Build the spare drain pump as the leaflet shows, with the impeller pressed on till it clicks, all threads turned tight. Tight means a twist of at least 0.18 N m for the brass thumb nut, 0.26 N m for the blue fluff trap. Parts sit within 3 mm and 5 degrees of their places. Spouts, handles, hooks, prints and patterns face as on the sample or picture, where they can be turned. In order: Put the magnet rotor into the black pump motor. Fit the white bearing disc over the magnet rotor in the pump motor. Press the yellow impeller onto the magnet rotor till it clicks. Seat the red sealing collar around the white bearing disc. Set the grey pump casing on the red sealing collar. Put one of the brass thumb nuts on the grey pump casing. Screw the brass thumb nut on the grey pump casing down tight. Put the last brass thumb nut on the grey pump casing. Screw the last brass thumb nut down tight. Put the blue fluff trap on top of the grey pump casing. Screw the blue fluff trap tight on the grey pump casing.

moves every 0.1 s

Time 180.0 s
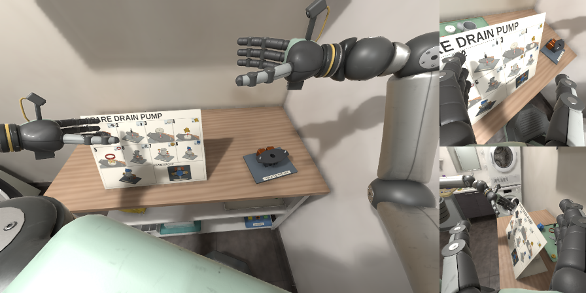C549 R511535337401507508508502600126t500425645i523574647m500574647r477574647e598585286 L414581331561552560578474442126t500576645i523426647m500426647r477426647e372537208

R501499498 L501499499
R501497498 L501497499
R501492498e500492500 L501492498e500493501
R501485498e500485500 L500485498e500485501
R501478498e500479500 L501478498e500480501
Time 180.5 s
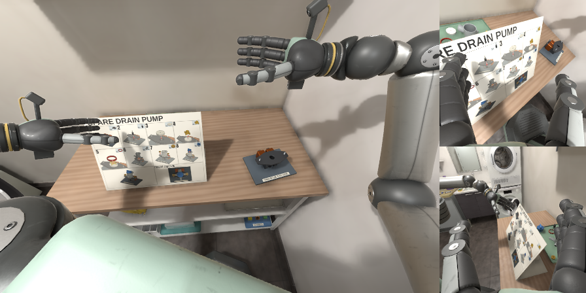C549 R511534337401507508508502600126t500425645i523574647m500574647r477574647e598585286 L414581330561552560578474442126t500576645i523426647m500426647r477426647e372537208

R501474498e500476502 L501473498e500478501
R500476499e499477501 L501475499e500479501
R500479499e499479500 L500479499e499480501
R501478499e500479500 L501478499e499479501
R501478498e500479500 L501477499e500479501
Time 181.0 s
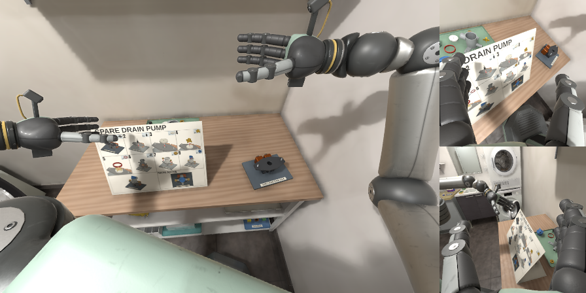C549 R511533337401507508508502600126t500425645i523574647m500574647r477574647e598585286 L414579331561552560578474442126t500576645i523426647m500426647r477426647e372538208

R501480498e500481500 L501480498e499480501
R501480498e500480500 L501480498e499480501
R501479498e500480500 L501479498e499480501
R501480498e500480500 L500479499e499480501
R501480498e500480500 L500479499e499480501
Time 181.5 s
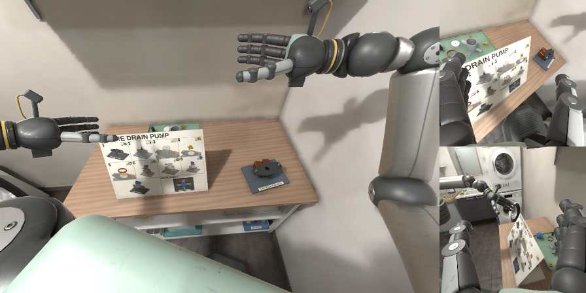C549 R511533337401507508508502600126t500425645i523574647m500574647r477574647e598585286 L413579331561552560578474442126t500576645i523426647m500426647r477426647e372538208

R501481498e500481499 L501481498e499480501
R501486498e500485498 L501486498e499482502
R501493498e500492498 L501493498e499489502
hold
hold
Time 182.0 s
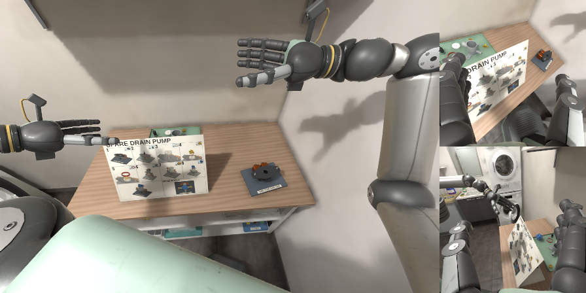C549 R511535337401507508508502600126t500425645i523574647m500574647r477574647e598586285 L414582330561552559578474442126t500576645i523426647m500426647r477426647e372537208

hold
hold
hold
B501504493
B502514479
L500499500 B505525462
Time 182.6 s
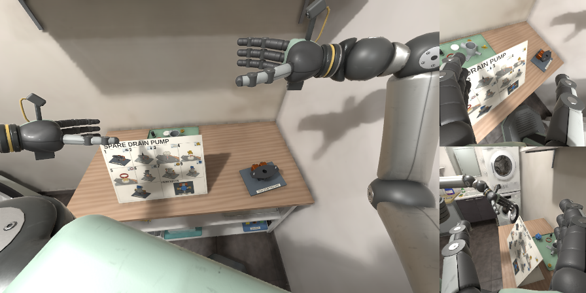C549 R511535337401507508508501600126t500425645i523574647m500574647r477574647e597585286 L413581331561552560578475442126t500576645i523426647m500426647r477426647e370537209

B507534448
B509540438
B509543433
B509541435
B508537440
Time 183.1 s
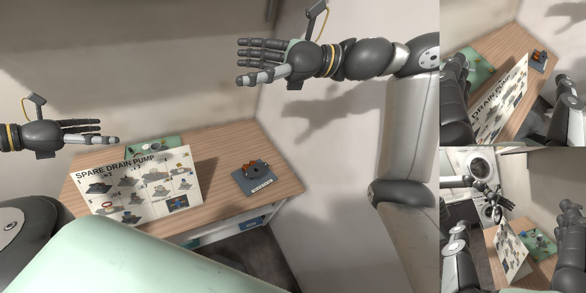C549 R511535337401507508508502600126t500425645i523574647m500574647r477574647e599585284 L414582331561552559578474442126t500576645i523426647m500426647r477426647e370537212

B507531450
B505523464
B502512481
hold
hold
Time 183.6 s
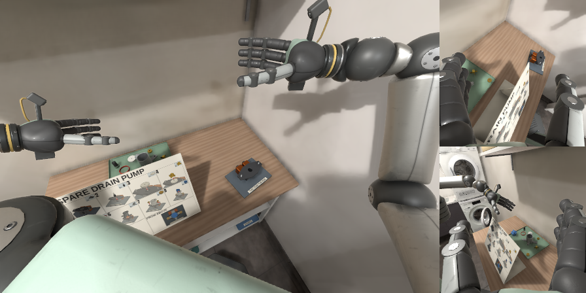C549 R512535336401507508508502600126t500425645i523574647m500574647r477574647e600585284 L414581330561552559578474442126t500576645i523426647m500426647r477426647e373537207

hold
hold
hold
hold
hold
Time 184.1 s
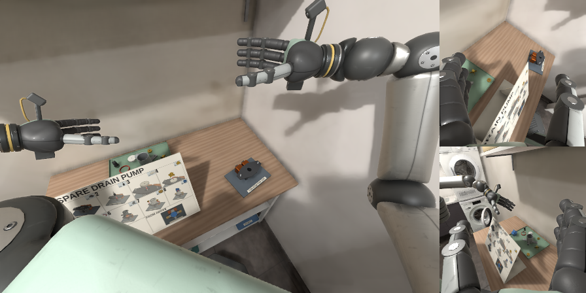C549 R511535337401507508508502600126t500425645i523574647m500574647r477574647e599585285 L413581331561552559578474442126t500576645i523426647m500426647r477426647e372537208

hold
hold
hold
Li500498499r500498499
Li500490495r500490495
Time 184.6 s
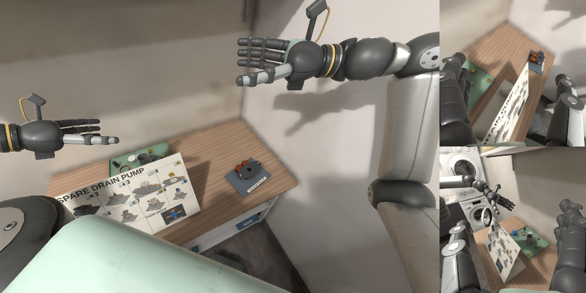C549 R511535337401507508508502600126t500425645i523574647m500574647r477574647e598585286 L413581331561552560578474442126t500576645i523426646m500426647r477426646e372537208

Li500486493r500486493
Li500480489r500480489
Li500485491r500485491
R501499498 Li500487491r500487491
Li500491493r500491493
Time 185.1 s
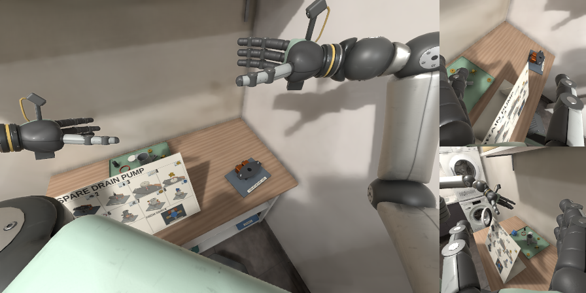C549 R511535337401507508508502600126t500425645i523574647m500574647r477574647e598585286 L414581331561552560578474442126t500576645i523404634m500426647r477404634e372537208

hold
Li500497497r500497497
L499502500500498500500t500496500m500504500
L497505501500495501500t500493500m500508500
L495508502499493502500t500490500m500510500
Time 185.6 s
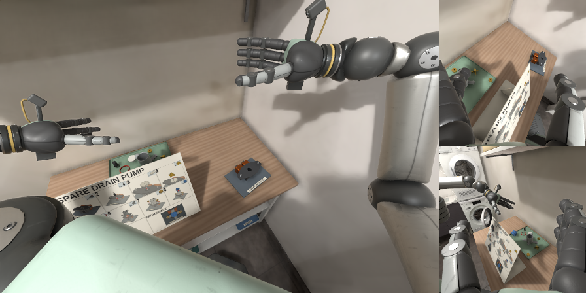C549 R511535337401507508508502600126t500425645i523574647m500574647r477574647e598585285 L413582331559552562580475445124t500572645i523400632m500430647r477400632e372537208

L493511503499491502500t500489500m500510500
L490514505499488502500t500491500m500510500
L488516507498486503500t500492500m500511500
L487519508498484503500t500494500m500511500
L486522509498482504500t500494500m500511500
